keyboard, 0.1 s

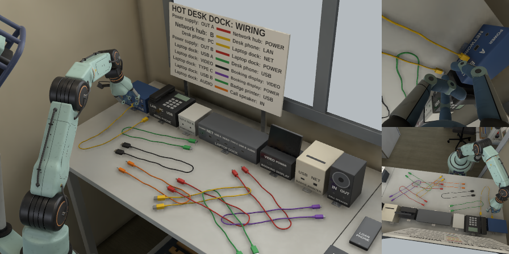R -332 1101 1735, 17 96 21, 64 -27 72, 31, tips 0 29 102, 18 10 147, -18 10 147. Base. Camera 1179, -4 58 81, 100 7 0

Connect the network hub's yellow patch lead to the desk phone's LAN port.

> d14 f9 s5
